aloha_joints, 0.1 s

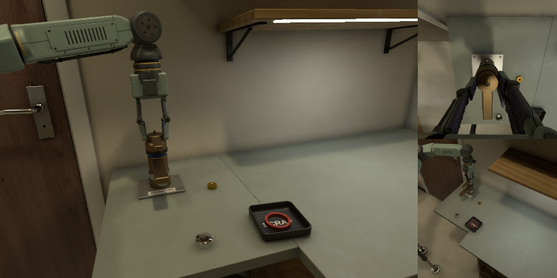R joints -39 113 80 93 67 98 -72, 720 -104 159, 0 0 -100, 24 -97 0, 40. Torso joints 580. Camera 86 -233 339, 95 -1 -31, -3 -100 -4
[-0.678, 1.967, 1.403, 1.628, 1.161, 1.703, -1.256, 0.34, 0.580]

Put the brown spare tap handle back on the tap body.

[-0.678, 1.967, 1.403, 1.628, 1.161, 1.703, -1.256, 0.46, 0.580]
